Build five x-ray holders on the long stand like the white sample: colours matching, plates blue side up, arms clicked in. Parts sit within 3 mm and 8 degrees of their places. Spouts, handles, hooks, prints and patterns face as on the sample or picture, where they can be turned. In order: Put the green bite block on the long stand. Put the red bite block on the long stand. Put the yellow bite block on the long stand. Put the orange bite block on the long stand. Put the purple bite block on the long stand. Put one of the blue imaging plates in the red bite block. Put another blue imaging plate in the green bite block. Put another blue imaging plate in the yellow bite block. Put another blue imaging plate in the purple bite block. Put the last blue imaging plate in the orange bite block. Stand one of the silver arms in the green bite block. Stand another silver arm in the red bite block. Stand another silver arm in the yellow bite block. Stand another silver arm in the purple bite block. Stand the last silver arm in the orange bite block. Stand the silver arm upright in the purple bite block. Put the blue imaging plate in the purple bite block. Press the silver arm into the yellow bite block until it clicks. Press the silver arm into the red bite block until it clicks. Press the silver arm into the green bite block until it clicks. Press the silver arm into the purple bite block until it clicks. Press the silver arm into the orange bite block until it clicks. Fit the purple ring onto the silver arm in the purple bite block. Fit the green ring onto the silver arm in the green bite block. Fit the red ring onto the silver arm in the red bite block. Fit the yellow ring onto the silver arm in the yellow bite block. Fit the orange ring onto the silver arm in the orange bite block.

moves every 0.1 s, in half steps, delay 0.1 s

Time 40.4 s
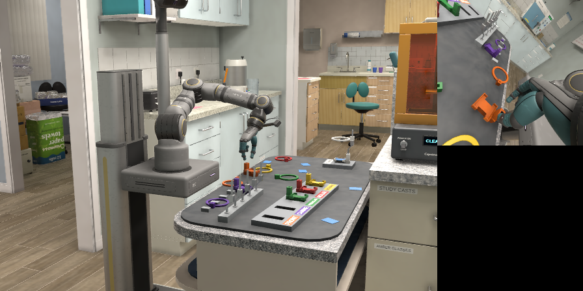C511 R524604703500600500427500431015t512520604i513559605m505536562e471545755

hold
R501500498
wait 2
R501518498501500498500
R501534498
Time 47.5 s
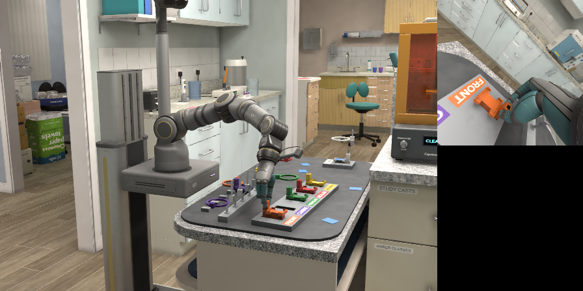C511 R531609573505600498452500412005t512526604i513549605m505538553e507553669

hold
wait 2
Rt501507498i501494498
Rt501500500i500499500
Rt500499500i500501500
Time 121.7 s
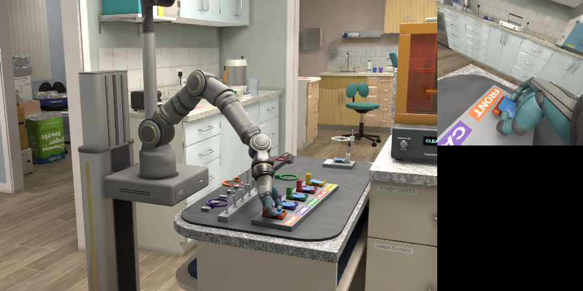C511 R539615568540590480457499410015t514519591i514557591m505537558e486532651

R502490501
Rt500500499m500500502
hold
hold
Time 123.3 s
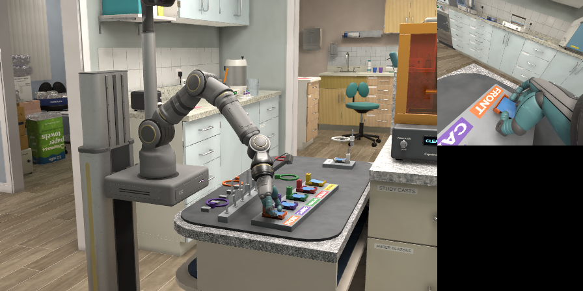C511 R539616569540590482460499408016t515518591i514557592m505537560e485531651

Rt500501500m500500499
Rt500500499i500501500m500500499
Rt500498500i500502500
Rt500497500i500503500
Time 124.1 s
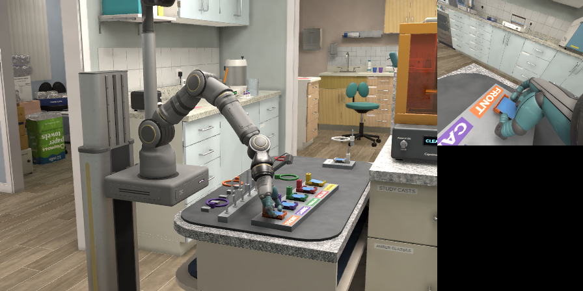C511 R539616569540590482460500408025t513513591i513564592m505537560e485531651

Rt500498500m500500502
R500496500
R500480500
R500462500
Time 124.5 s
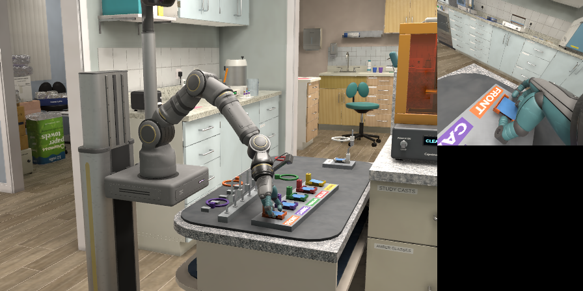C511 R539615569540590482460500408028t513511591i513568592m505537562e485531651

R499452497
R499456497
R501470498
hold
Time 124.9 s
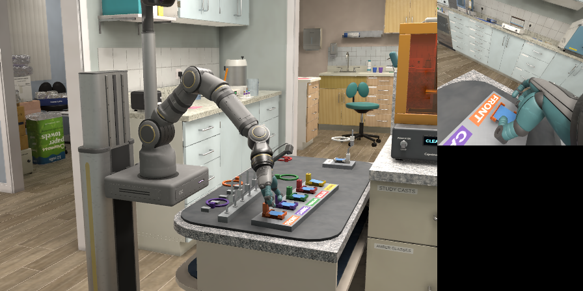C511 R539607568541590482460500408029t513511591i513568592m505537562e481528651

R500496500
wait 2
Rt500500501i500501501
Rt501497506i499505507
Rt501490512i499513512
Rt500483512i500517511
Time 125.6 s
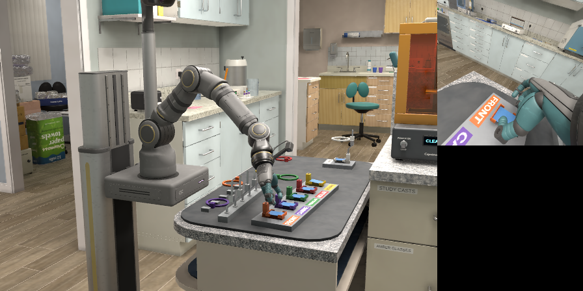C511 R539607569540590482460500408032t514510594i512571596m505537562e481527651

Rt499482507i501513506
Rt501488502
Rt499495500i500503500
Rt499498499i500502499
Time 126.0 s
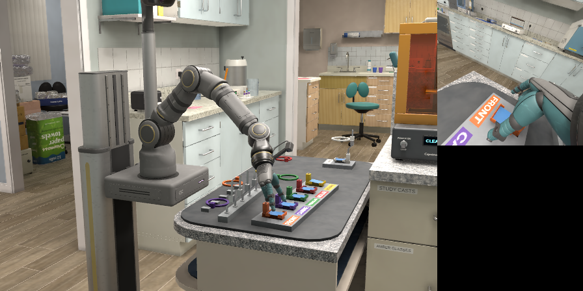C511 R539607569540590482460500408058t514492604i513587604m505537562e481527651

hold
hold
Rt500499500
hold
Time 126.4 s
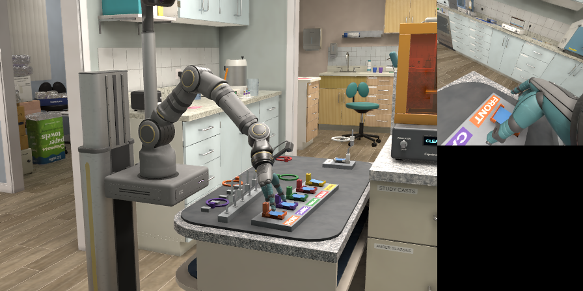C511 R539607569540590482460500408059t513490603i513586605m505537562e481527651

hold
R499496504497492501500t500511501i500495500
R499490510497484503500t500512501i500489500e493488515
R498484520494472505500t500512501i500489500
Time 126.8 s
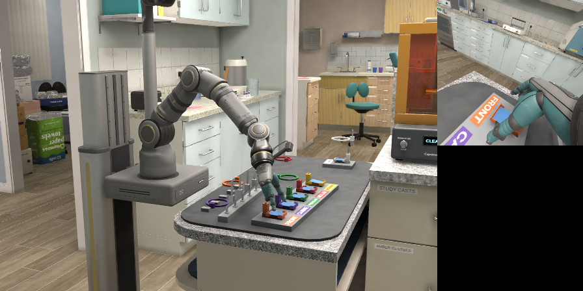C511 R539606569540590483464498407049t513497605i513580606m505537562e481526652

R499480525492462504500t500511500
R497478529492458504500t500512500i500493499
R495478528492456504500t500512500i500489500
R497478530491456503500t500511500i500488500
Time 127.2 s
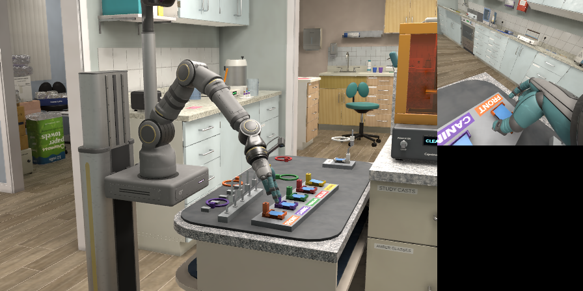C511 R539603574542590488484494401033t513508605i513571605m505537562e477523655

R497480530491454503500t500510500i500490500
R497480530491454503500t500501500i500498500
R497482529493454502500t500505499i501494499m500500498
R497482529493456502500t500501500i500498500m500500501
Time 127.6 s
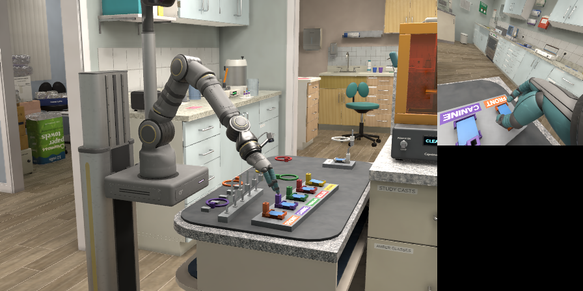C511 R538599580542590495517487402019t513517605i513561605m505537562e471518658

R497482530493456502500m500500501
R497480530492454500500t500505499i500495499m500500499
R497480530492454500500t499500500i500499500m499500500
R495480528494454500500t500504499i500496499m500500499
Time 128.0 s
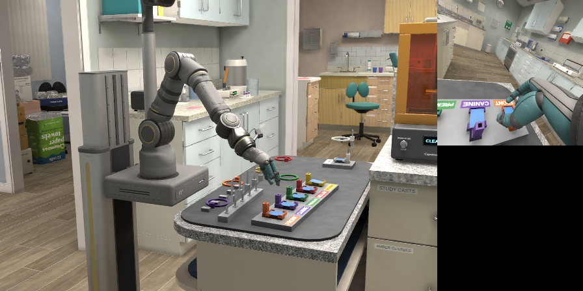C511 R538595586542591502543482412013t513521604i513556605m505537561e466515659

R497482529494456500500t500499501i500503501m500500501
R497482529496456499500
R497482529496454499500
R497480529496454499500
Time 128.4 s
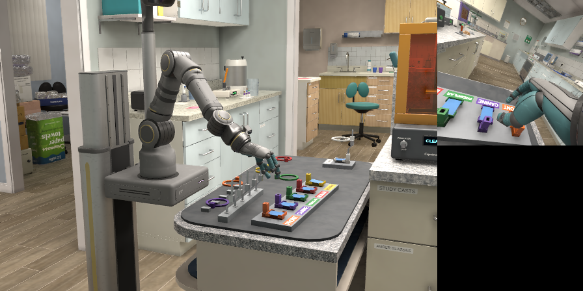C511 R537592591541591511566479428015t513520605i513559606m505537562e463514659

R497480529496454501500
R499480529496454501500
R499482529497454501500
R499484529497454501500
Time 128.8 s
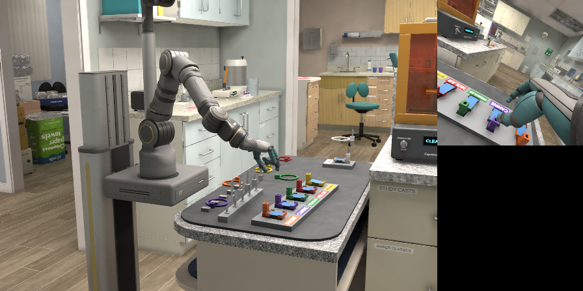C511 R537589597537591518582477448015t513520605i513559606m505537562e462514658

R499486529497456501500
R499490529499456502500
R499492529499454502500
R499496529499454502500
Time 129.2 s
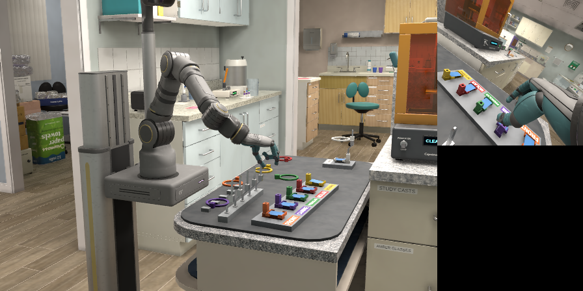C511 R536586603528592527595478477015t513520605i513559606m505537562e464516655

R500496527497454503500
R501498530497456503500
R501500530497456503500
R501500532498454506500
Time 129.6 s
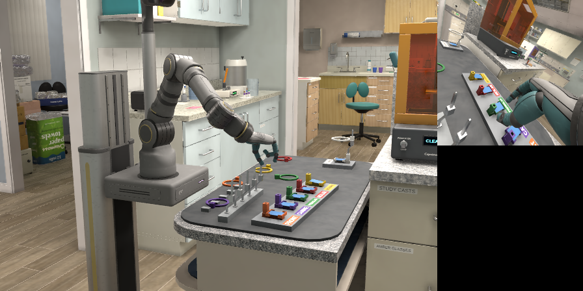C511 R536586609518593532598479505015t513520605i513559606m505537562e467518652

R499500529498454506500
R501500532496454505500
R501500532496456505500
R501500532494456506500
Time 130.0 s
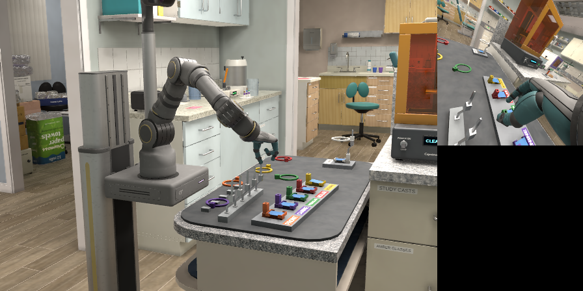C511 R535586614505594533593483533015t513520605i513559606m505537562e470521650

R501500530494456506500
R501500532494454506500
R501500532494454505500
R499498531492456504500
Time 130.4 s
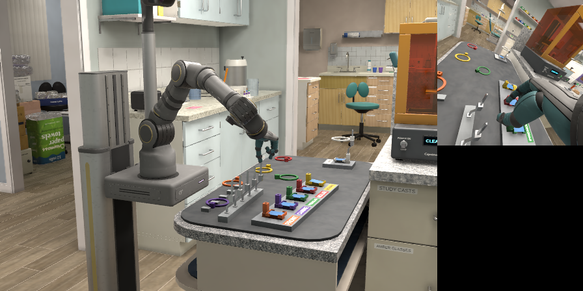C511 R535586620493596529580489559015t513520605i513559606m505537562e474524649

R501498532492456506500
R500498534490456505500
R500500534490454505500
R498500533491456503500
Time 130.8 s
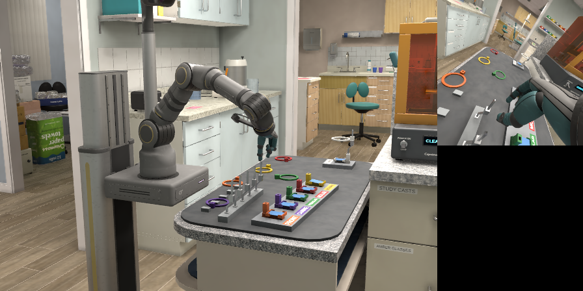C511 R534586626483597519561495579015t513520605i513559606m505537562e477525650

R499504531491458503500
R499520525493466502500
R499540516496476501500
R500552508e518512504
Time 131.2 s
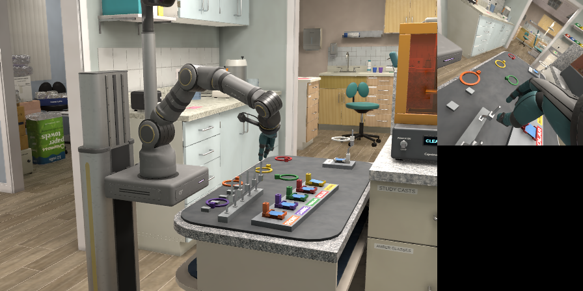C511 R534589630478597510542500591015t513520605i513559606m505537562e480526651

R499552502
R500534500
hold
hold
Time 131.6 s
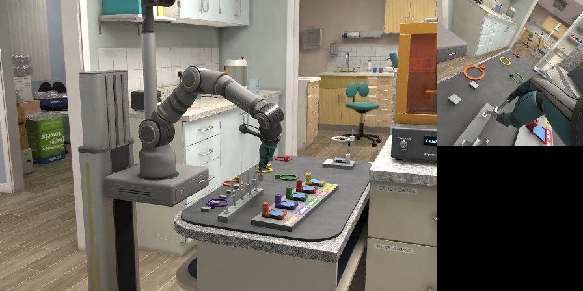C511 R534596631478597510540500592015t513520605i513559606m505537562e482528651

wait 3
R496520501
R491538503
R490544505
R492534504
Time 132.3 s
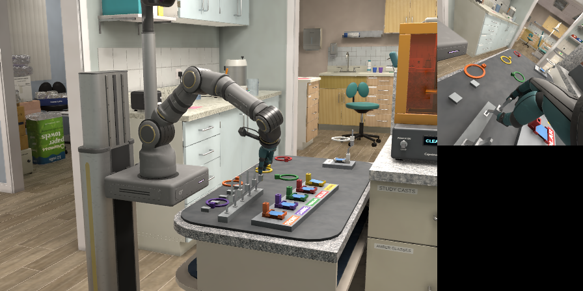C511 R533601631478597510540500591015t513520605i513559606m505537562e482528651

R496520501
hold
R498502499
hold
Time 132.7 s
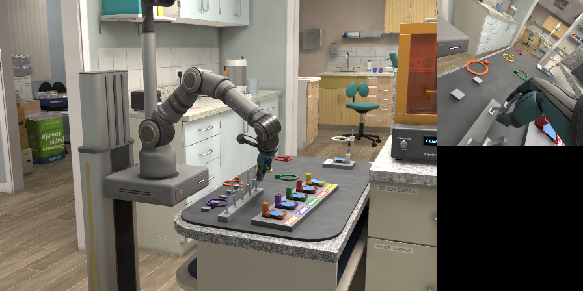C511 R532604631478597510540500591015t513520605i513559606m505537562e482529651

hold
Rt500505500i500496500
Rt500507500i500494500
Ri500494500
Rt500506500i500494500
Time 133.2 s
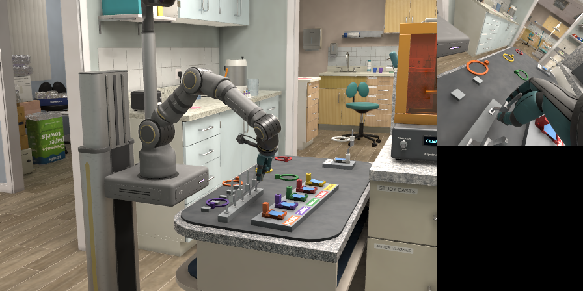C511 R532604631478597510540500591009t513524605i513555606m505537562e482529651

Rt500506500i500493500
Rt500503499i500496499
Rt500507498i501493498m500500499
Rt501511496i502489496m500500497
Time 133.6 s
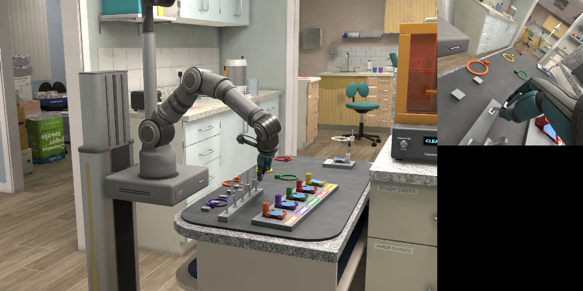C511 R532604631478597510540500591003t513528605i513551606m505537562e482529651

R500498500t501512496
R500484500t501512496i502489496m500500497
R501468498m500500497
R501458498500502500500i502488496
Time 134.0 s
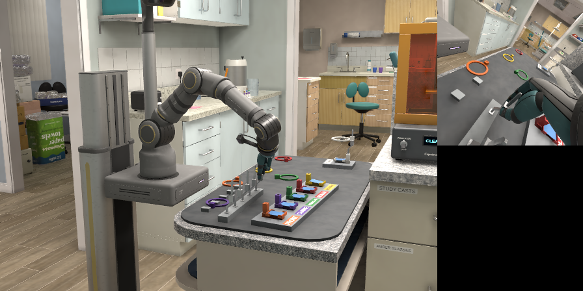C511 R532603632478597510540500591001t513529604i514550606m505537559e482528651

R501460496500506500500m500500497
R501472496500516500500
R504484495500524500500
R504492495500524500500m500500498
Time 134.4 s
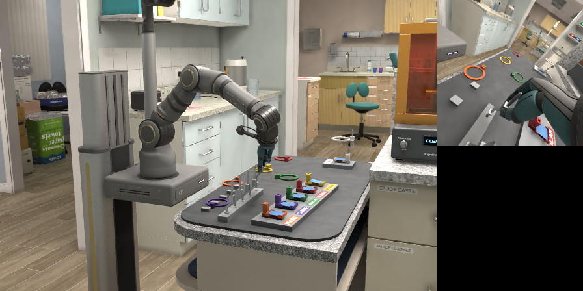C511 R533597631479597511546500589001t513529604i514550606m505537556e479526652

R504496495500520500500
hold
R501500498t502511497m500501498
R501500498500502500500
